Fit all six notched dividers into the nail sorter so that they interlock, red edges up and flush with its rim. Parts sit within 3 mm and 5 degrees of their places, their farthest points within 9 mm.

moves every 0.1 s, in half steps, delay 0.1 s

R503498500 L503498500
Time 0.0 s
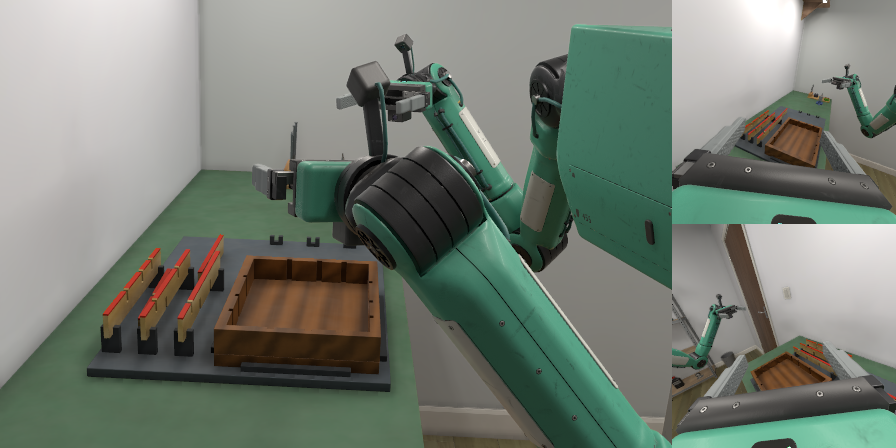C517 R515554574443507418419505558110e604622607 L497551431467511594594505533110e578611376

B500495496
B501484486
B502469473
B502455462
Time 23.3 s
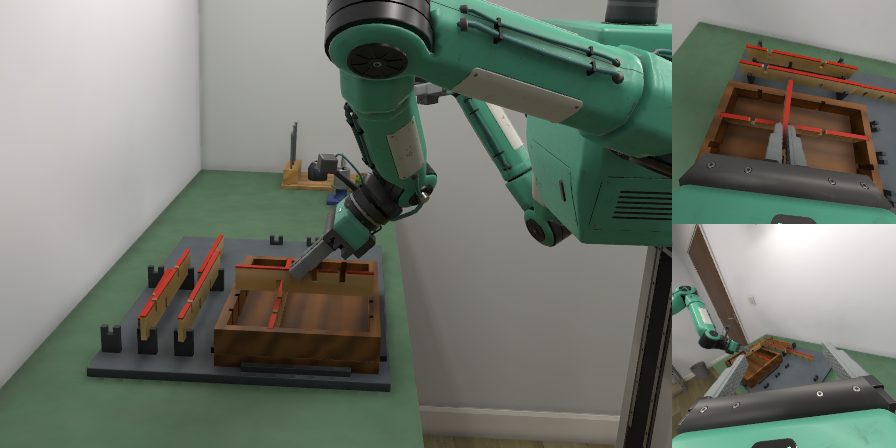C517 R530554638425507435435505576110e624621648 L489609512431573504505500600006e510512438

L501508498
L503506500
L503504500
L501502498
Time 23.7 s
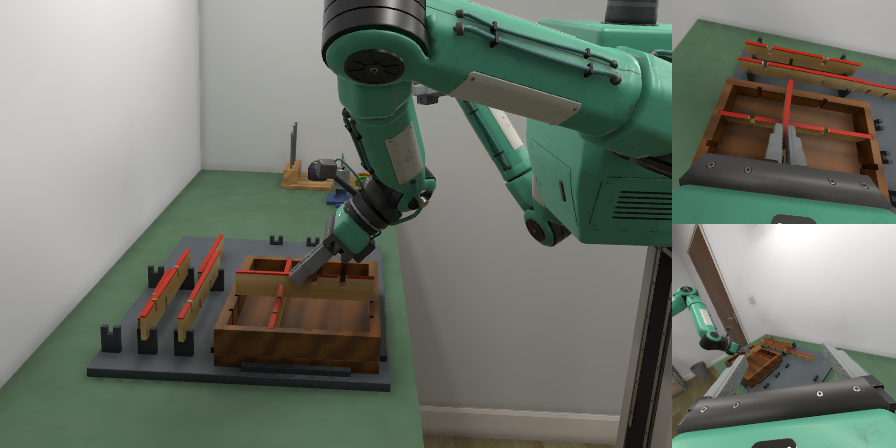C517 R530554637425507435435505576110e624621648 L489610513432573503505501600006e510514438

L503502497
L504500495
L504500495
L501500496
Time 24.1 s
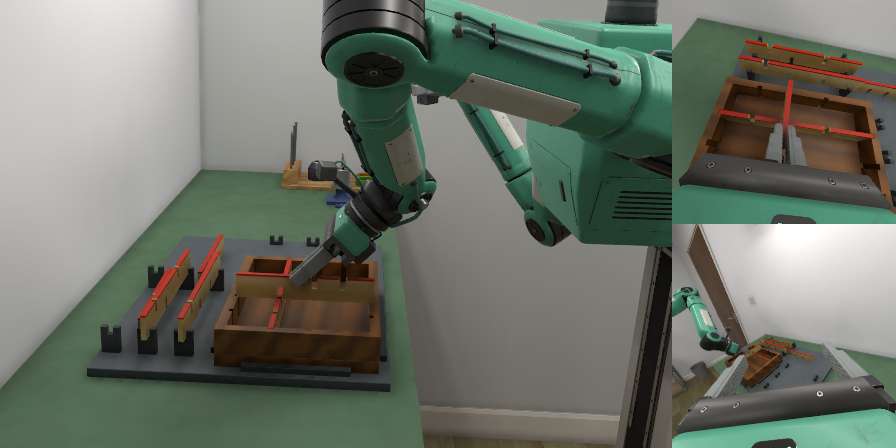C517 R530554637425507435435505576110e624621648 L489611512432573503505500600006e509514438

L498502499
L500502500500500500500
L503502500
hold
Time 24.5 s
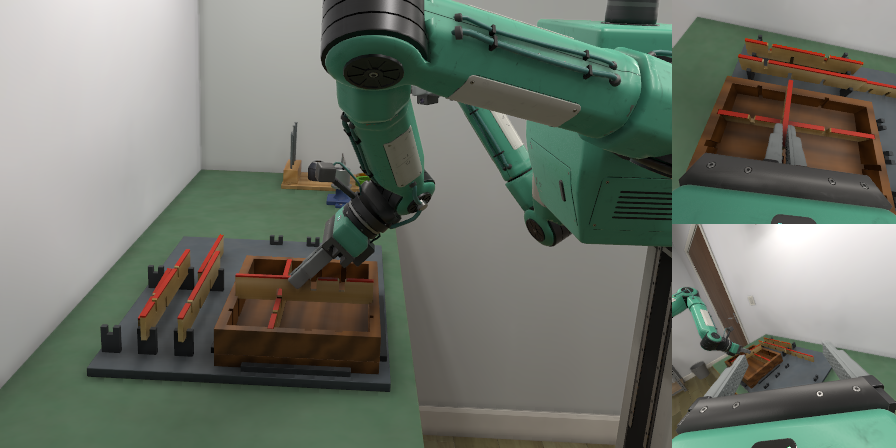C517 R530554637425507435435505576110e624621648 L489612512432573503505500600006e509515438

hold
L503508497502500501500
L501518498
L501526498e493522505
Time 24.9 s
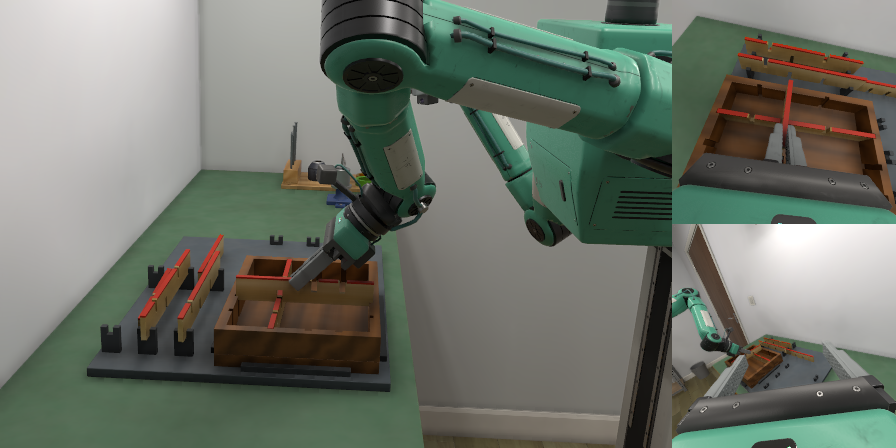C517 R530554638425507435435505576110e624621648 L489613513431573503505500600006e509516438

L501528498e494522508
L501526498e494526498
L503522497e496534492
L503516497e499534486
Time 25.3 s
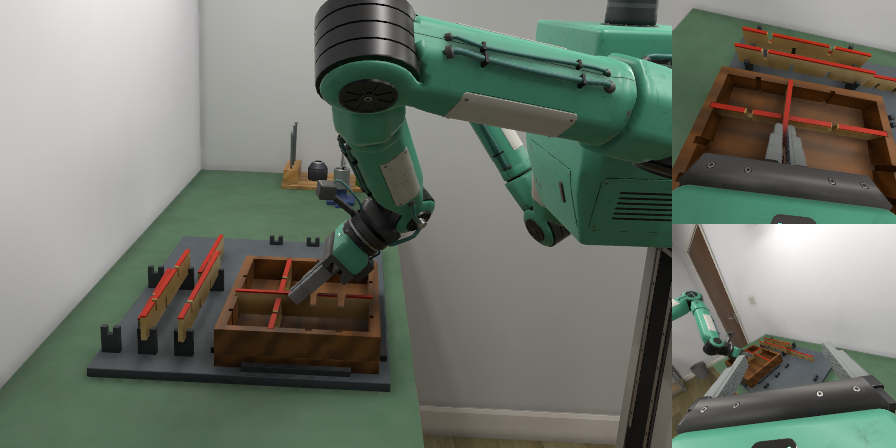C517 R530554638425507435435505576110e624622648 L489618513431573503505500600006e508521439

L503512497e500530487
hold
L501504498
hold
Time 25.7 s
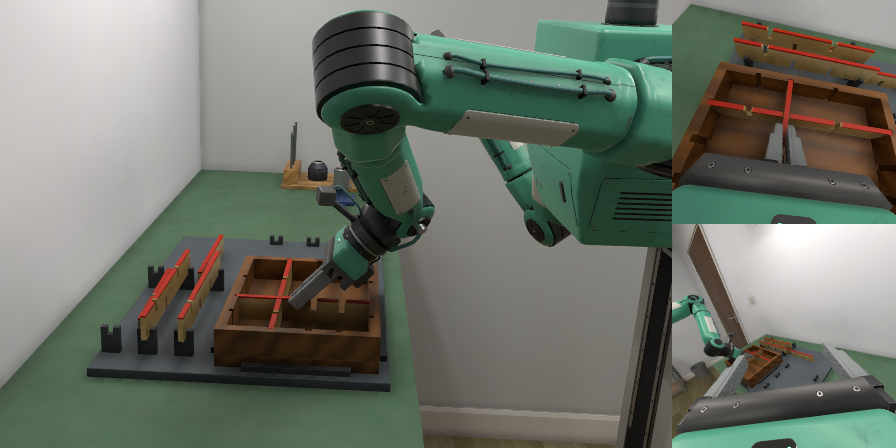C517 R530554637425507435435505576110e624622648 L489620512432573503505500600006e508526437

hold
R495502488501498498460 L501502498500500500521
R485506477503496497460
R471514457505492497460 L501496498
R459522440507488495460 L504490498
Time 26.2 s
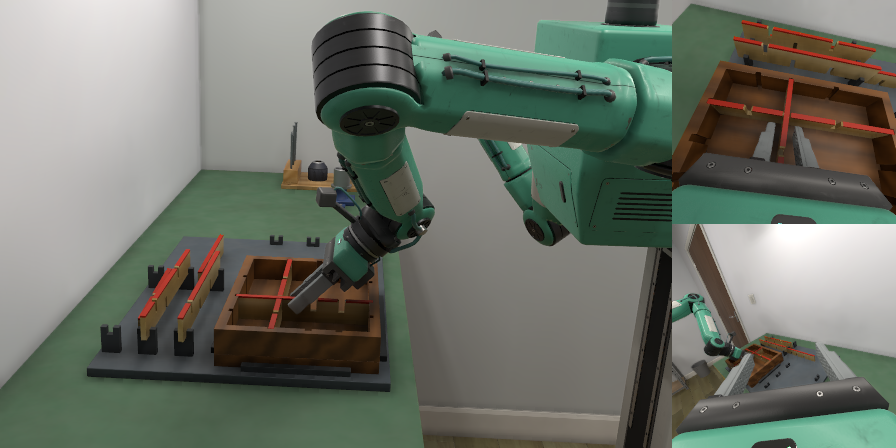C517 R529555635426509433434506575080e623621649 L489620512432573503505500600027e508526437

R450528426508486494466 L504480498
R444530421509486492500 L503470497
R442532420511484493500 L504450498e511460491
R441532418511484493500 L504430498e516442487
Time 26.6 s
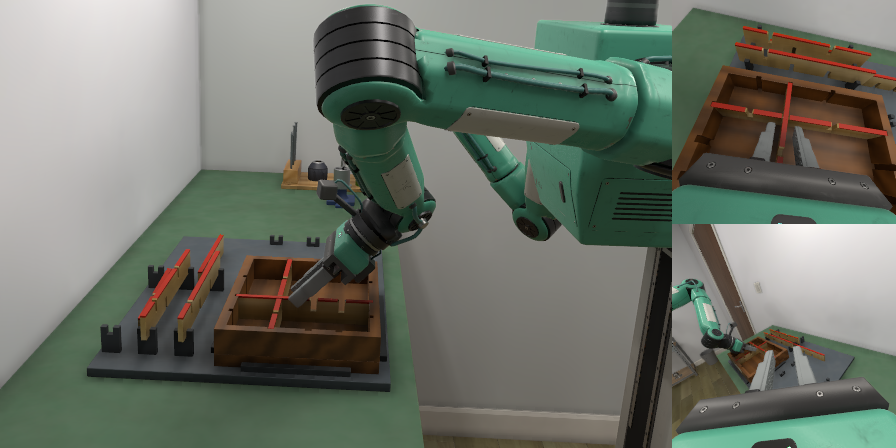C517 R518561621433515427427505568027e617619653 L489617512432573503505500600027e508524436

R441530418511484493500 L503416500e521436481
R443530418511484493500 L503416497500502500500e527438478
R441532418511484493500 L501414496e531436476
R442532420512484495500e412486512 L498414496500502500500e535438474
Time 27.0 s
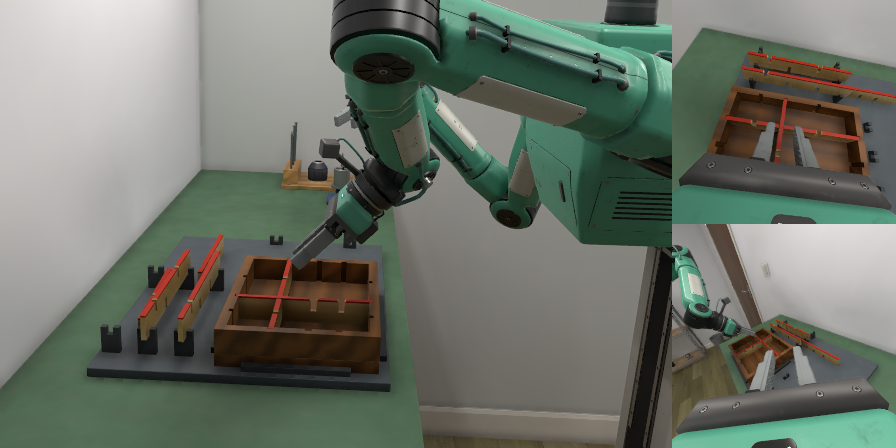C517 R505568604444524421419504559027e604615660 L490601512432573504506500600027e513511433

R441532418512484495500e403488500 L497410497500504500500e540440471
R441532418512484495500e401492490 L497408495500506500500e544442466
R441532421512486495500e400494479 L492406491502510501500e550446459
R441532421512486495500 L485406490500514503500e555456450
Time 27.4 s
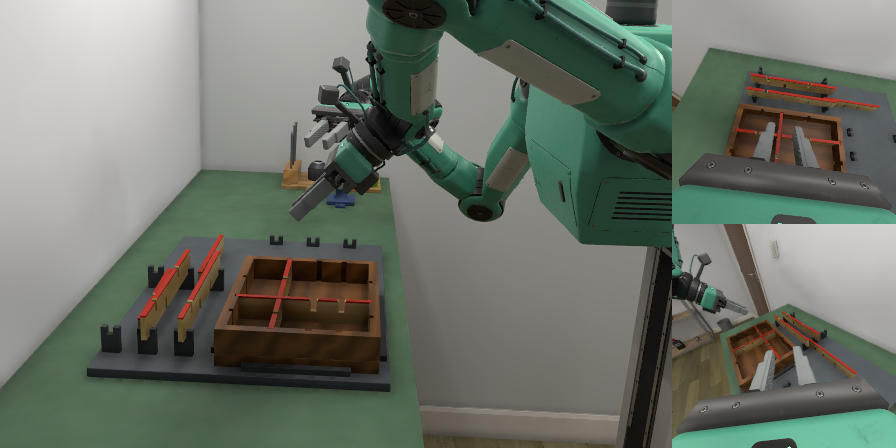C517 R492575587455533417413503549027e585613661 L488582512432573506508500600027e521498427

R442530420511484496500 L473418485500522503500e556476440
R441530418511484496500 L460436479500530503500e554496430
R439530420513484498500 L451464474502534504500e545518431
R439530420513484498500 L451488474502536504500e534532437
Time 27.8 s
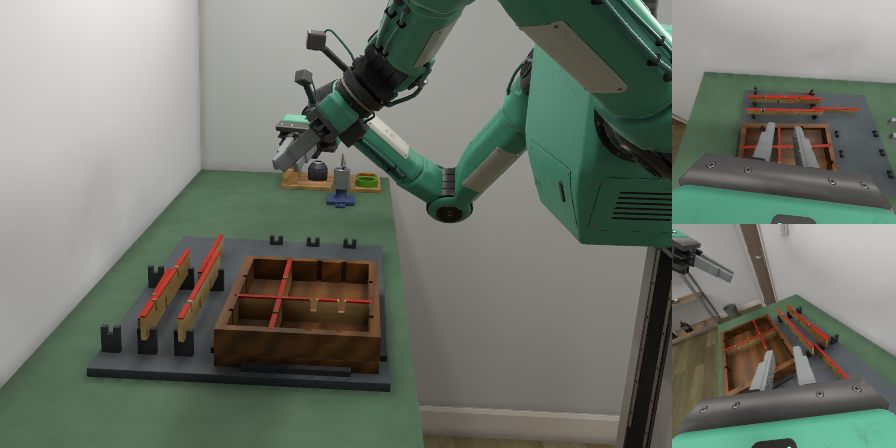C517 R479582571466541415408502538027e565612653 L482565509432572517524500597027e533492414

R439532420513484498500 L454500477502536504500e527534449
R440532423513486498500 L459502481502532504500e519528461
R441530424513486498500 L470504485500524503500e512520476
R441530424511484499500 L484506491500514503500e505514488
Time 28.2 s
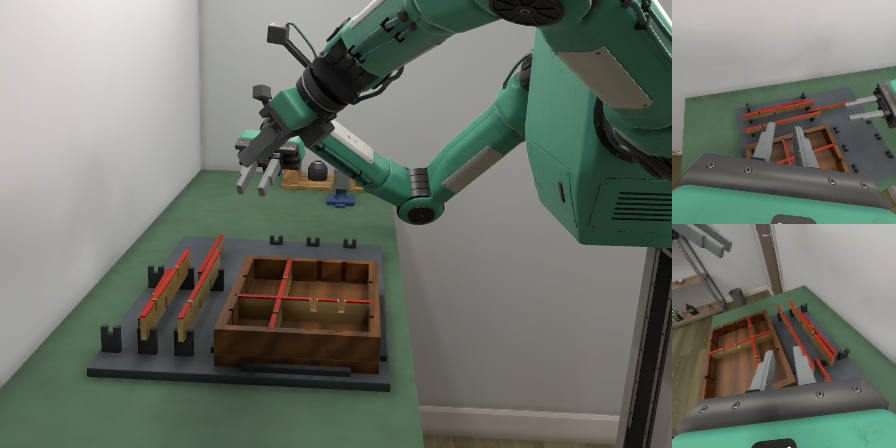C517 R466589554477549416404501527027e547610641 L472564505437570534547499588027e539498403

R443530425511484499500 L494504498502506501500
R441532427513486500500 L500500500
R443534428513486500500
R446534431511486499500
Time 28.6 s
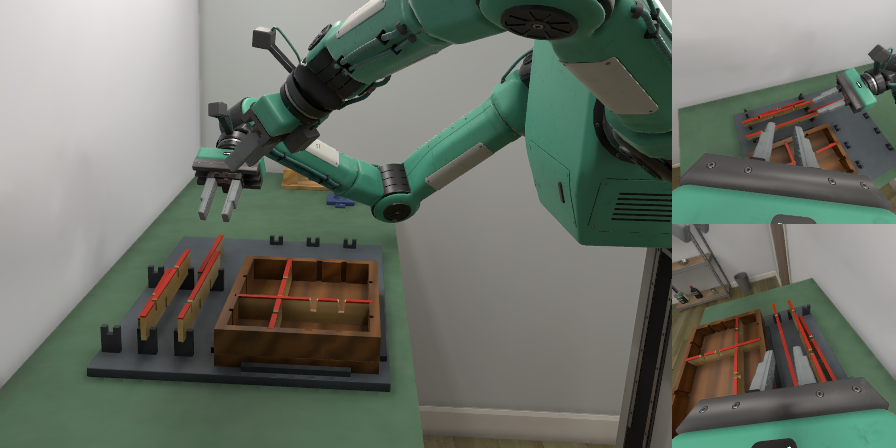C517 R453596537487557419401500516027e532604626 L469565503439569539553499585027e541499401

R451536437510488501500
R459538447509490502500
R474534465506494502500
R487524484
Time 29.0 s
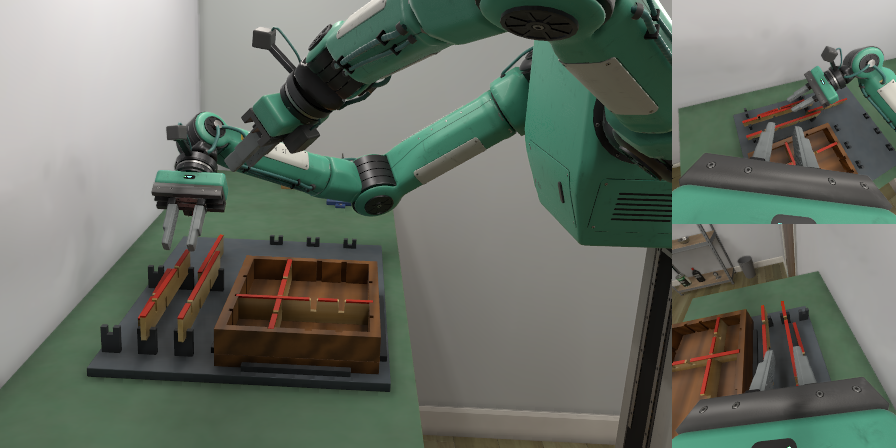C517 R442605524495563423400499506027e522597612 L469566503439569539553499585027e541499401

R498512496500500500500
R502504501
hold
R502498501
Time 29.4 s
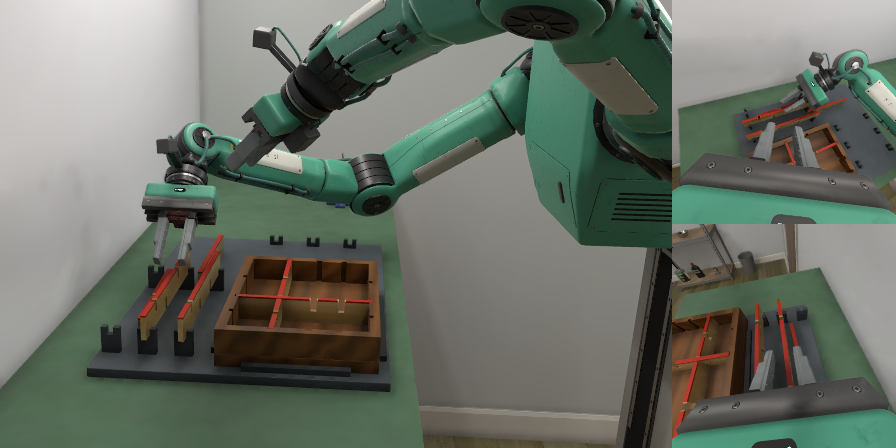C517 R440609521496564423400499504027e521596609 L469565503439569539553499585027e541499401

hold
hold
R503496503 L503498503
R503494503 L503500505
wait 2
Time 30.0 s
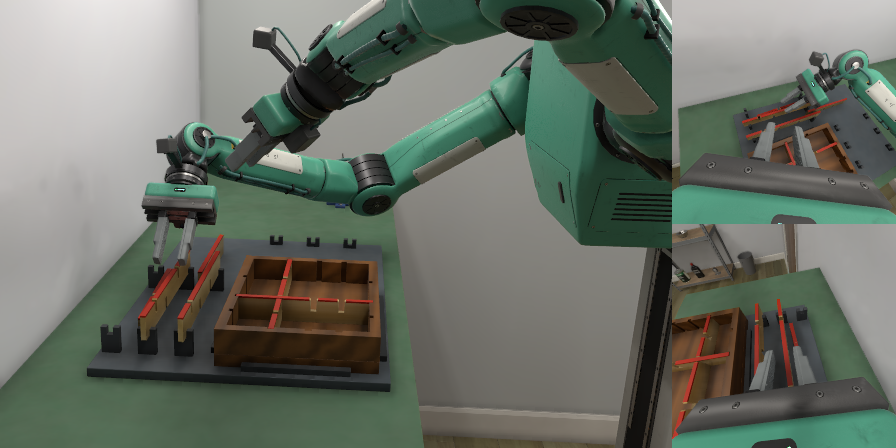C517 R440608521496564423400499505027e521596609 L469566503439569539553499585027e540499401

hold
R503506497
R502514494502498501500
R502526488
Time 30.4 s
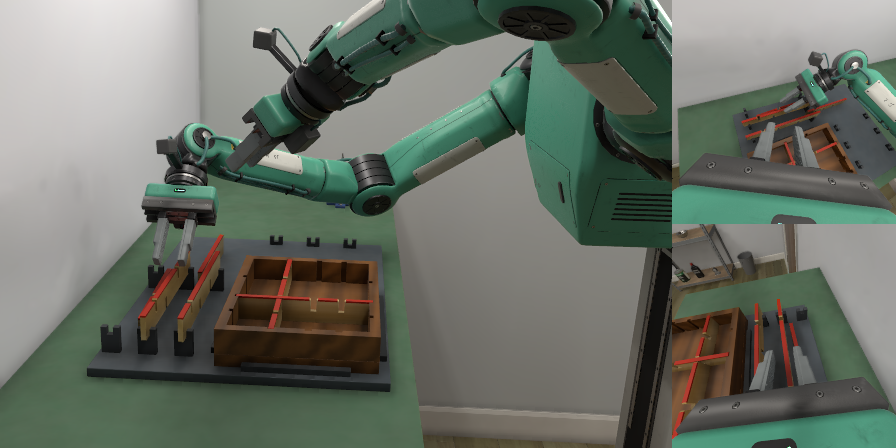C517 R441609521496564423400499504027e521596609 L469566504439569539553499585027e540499401

R500530487e504508477
R502528488
R502522494
R503512500 L503498503
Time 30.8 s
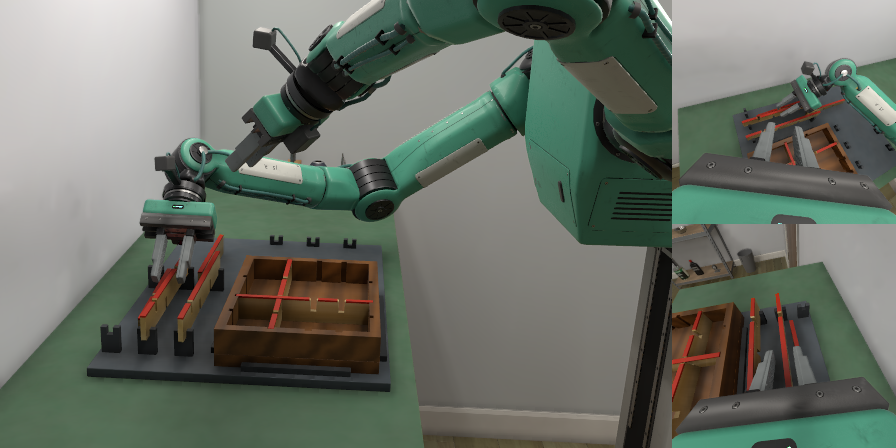C517 R440615518496564424400499504027e522598606 L469566504439569539553499585027e540499401

hold
hold
hold
R502498501500500500473
hold
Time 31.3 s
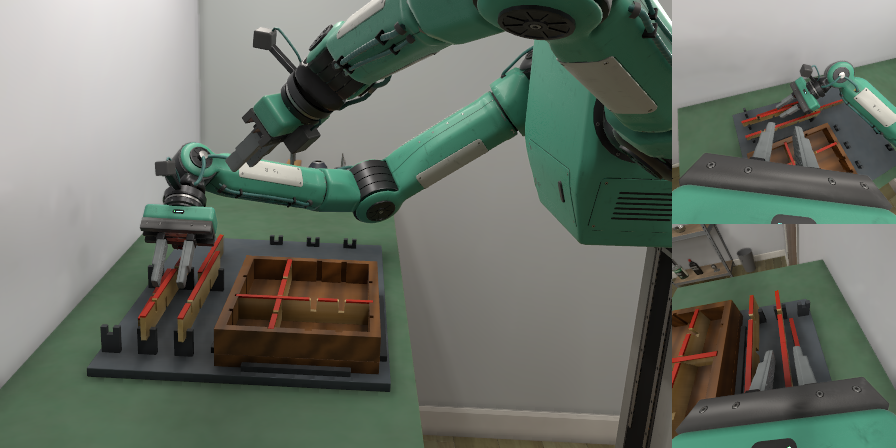C517 R440616518496564424400499504027e522598606 L469566504439569539553499585027e540499401

hold
hold
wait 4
R502484501
R504470501
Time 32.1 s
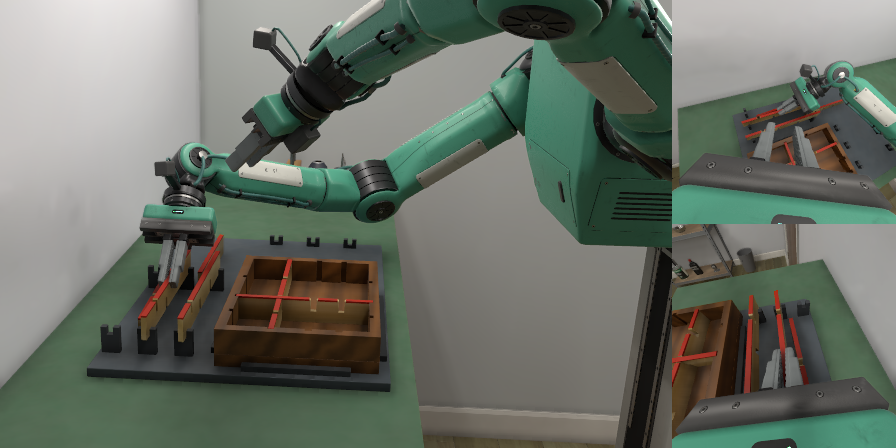C517 R440616518496564424400499504006e522598606 L469566504439569539553499585027e540499401

R514450502
R531440500
R555444500
R582462499e525528526
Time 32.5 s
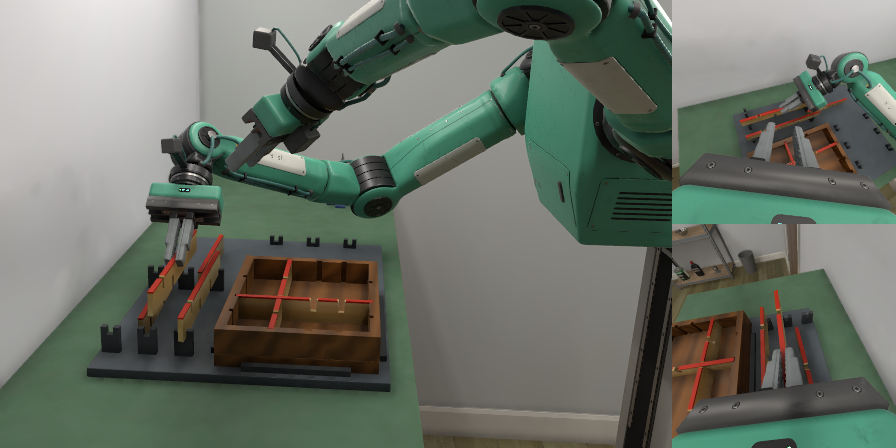C517 R444606518496565424400498504006e521597608 L469566504439569539553499585027e540499401

R598480499498498499500
R605490497
R610498496
R610500496e545540527
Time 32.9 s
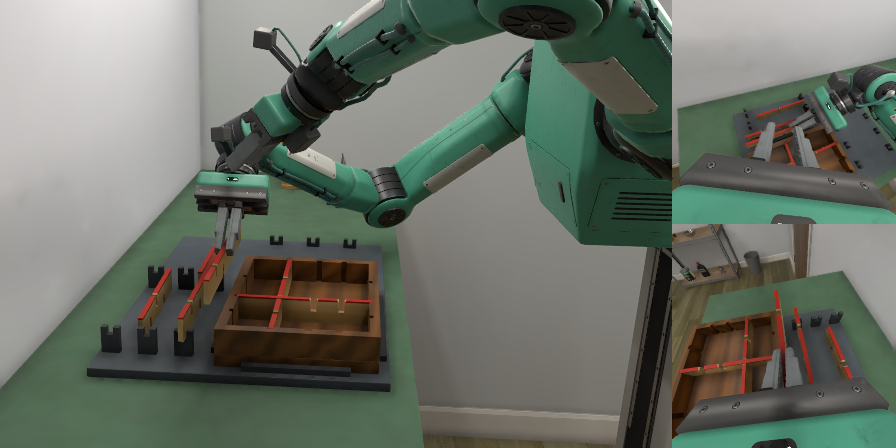C517 R468602517496564423400499504006e531606617 L469566504439569539553499585027e540499401

R609502495e544538522
R605504497e543532521
R600504496501498498500e541528519
R595506496e540526515
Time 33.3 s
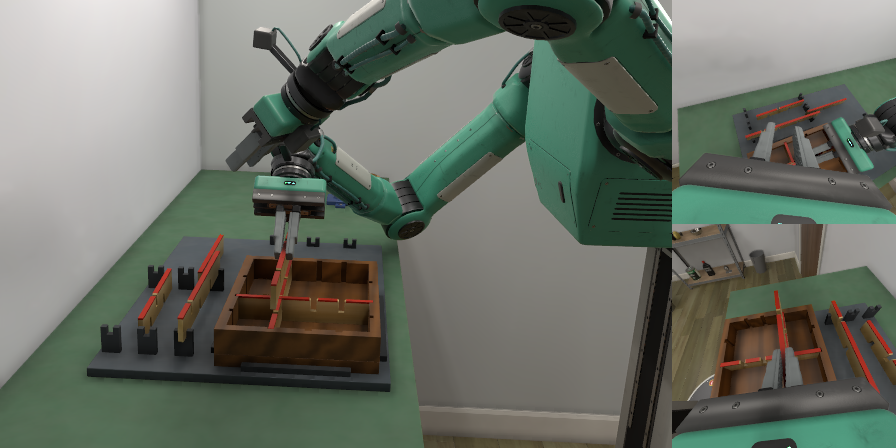C517 R487603516496564423400499504006e538612621 L469566504439569539553499585027e540499401

R586510497
R578514498
R555516500
R531516500
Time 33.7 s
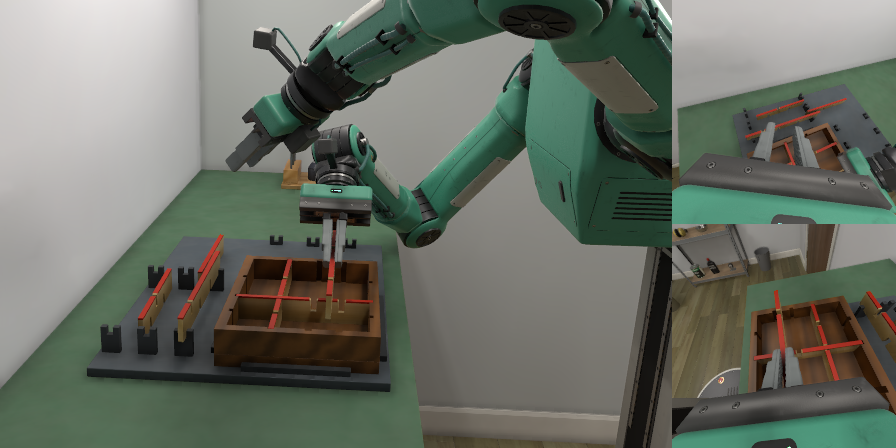C517 R504605516497564424400499503006e547617625 L470566504439569539553499585027e540499401

R516510500
hold
hold
hold
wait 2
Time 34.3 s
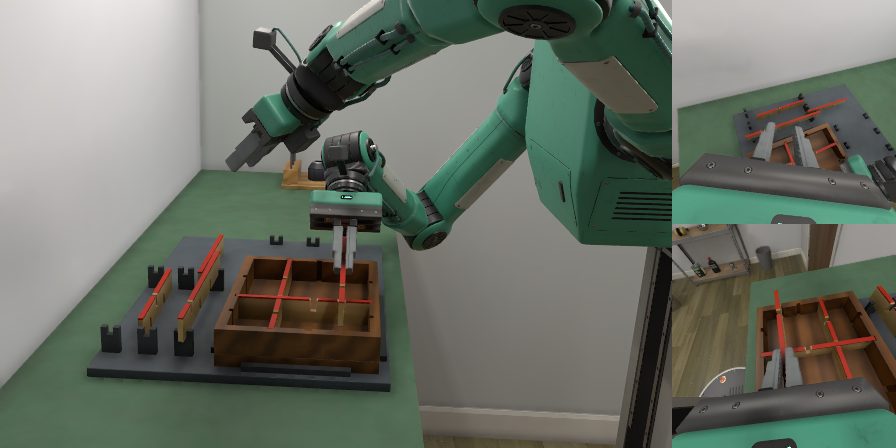C517 R507607515497564423400500503006e550619626 L469566504439569539553499585027e540499401

R502500501
hold
R502500501
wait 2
R503500503498502499500
R503502503
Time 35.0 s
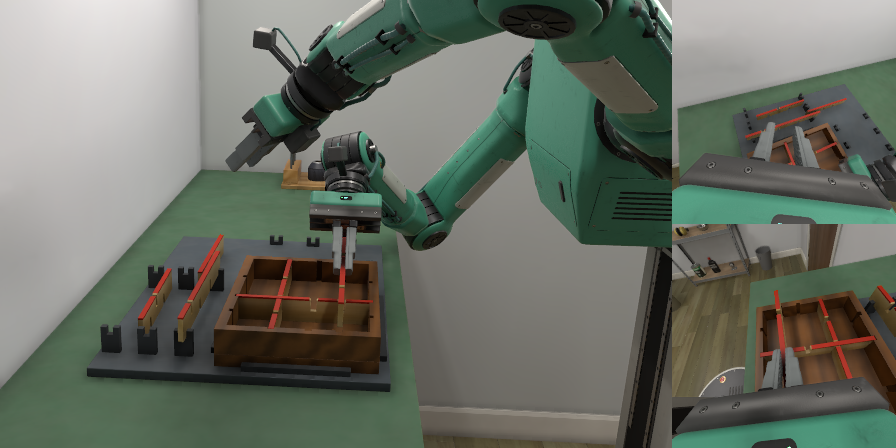C517 R507607515497564423400499503006e550619626 L469566504439569539553499585027e540499401

R503502503
R503504503
R503506503
R504504501
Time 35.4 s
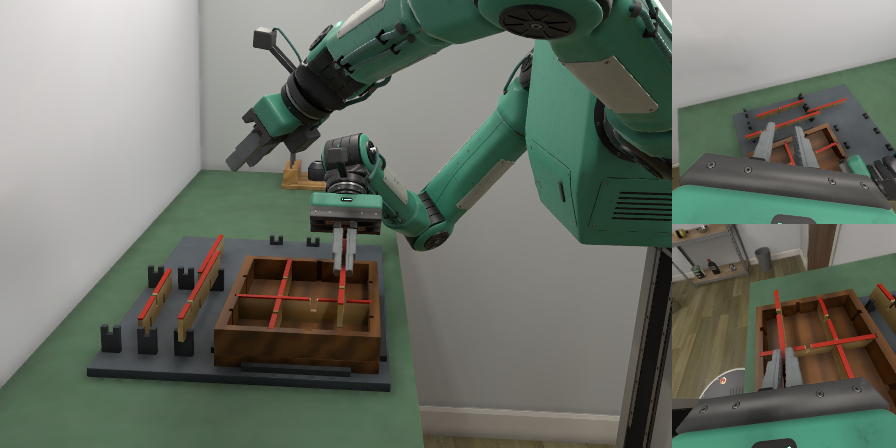C517 R507608516497564423400500504006e551619626 L469566504439569539553499585027e540499401

R503502500
R502500501
R497500503
hold
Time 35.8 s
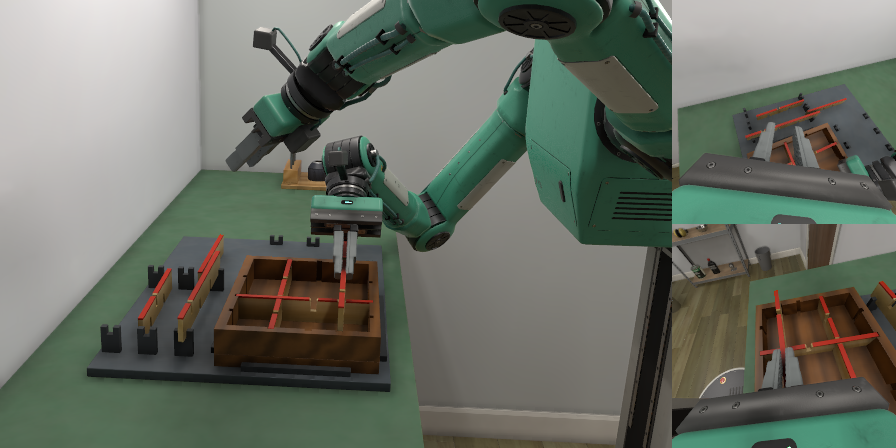C517 R507609516497564423400500504006e551620627 L469566504439569539553499585027e540499401

R502500501
R504500498
R504502498
hold
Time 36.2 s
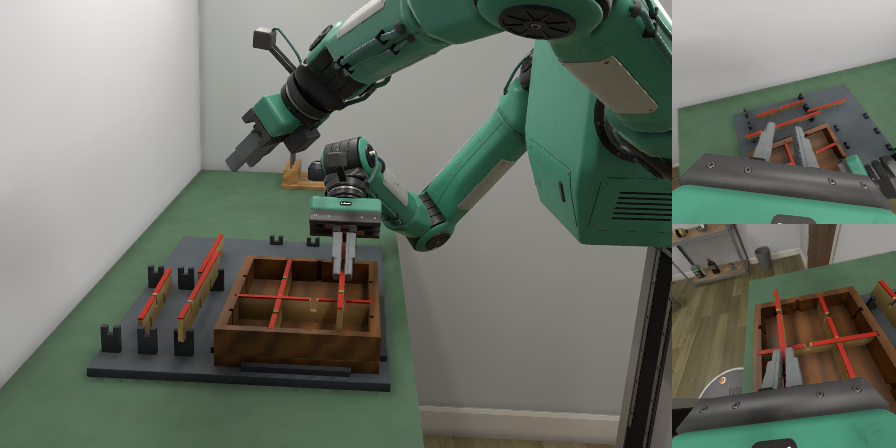C517 R507610516497564423400500504006e552620627 L469566504439569539553499585027e540499401

R503500503
hold
hold
hold
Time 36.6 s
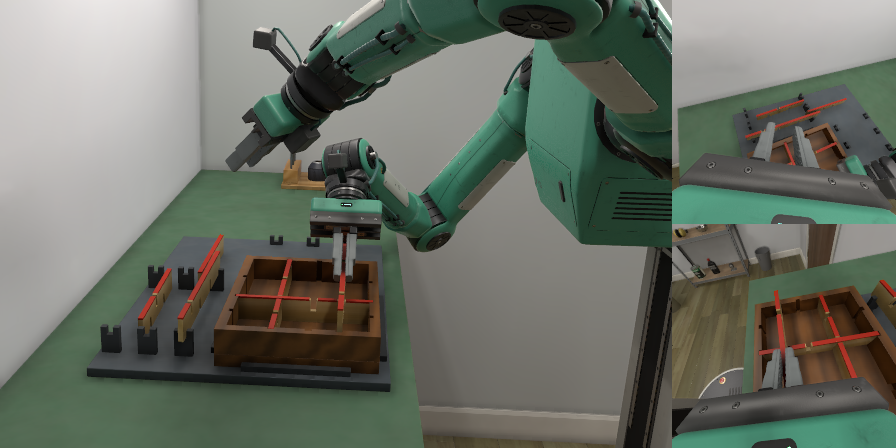C517 R507610516497564423400500504006e552620627 L469566504439569539553499585027e540499401

R500508503
R500518503503500500500
R500526503
R502526501
R502526501
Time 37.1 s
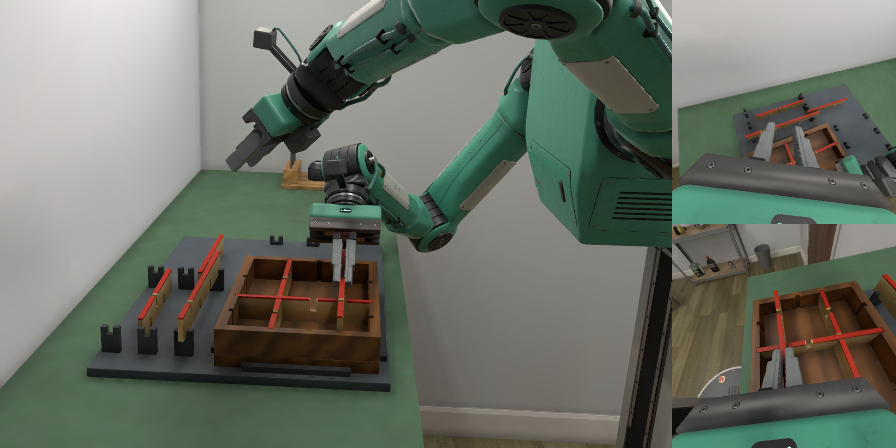C517 R507614516497564424400500504006e554621627 L470566504439569539553499585027e540499401

R502522501
R502516501
R502510501
hold
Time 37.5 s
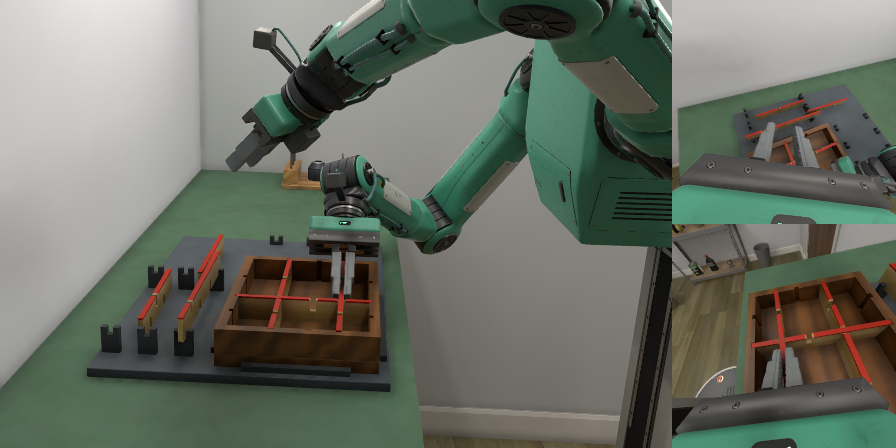C517 R507618516497564424400500504006e556622628 L469566504439569539553499585027e540499401

R503502503
hold
R502502501
R502502501500500500521
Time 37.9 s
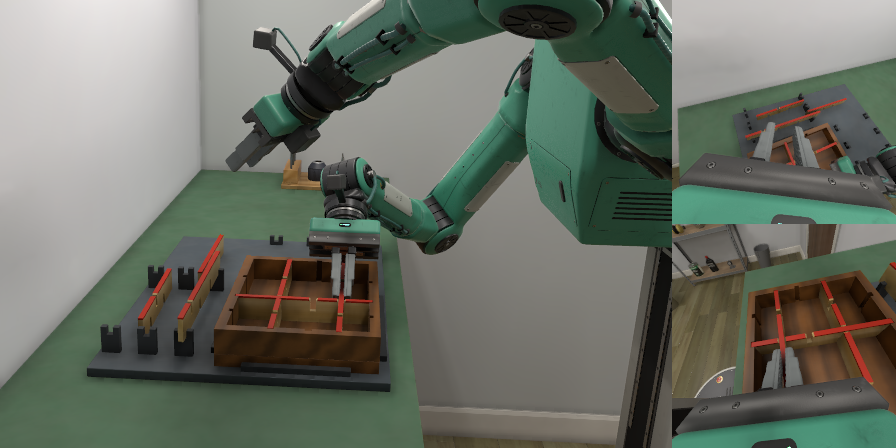C517 R507618516497564423400500504006e556622628 L469566504439569539553499585027e540499401

L499504504498504499500
R503498500 L491512508498508499500
R503494500 L481524516498516499500
R503492500 L473538522497524497500
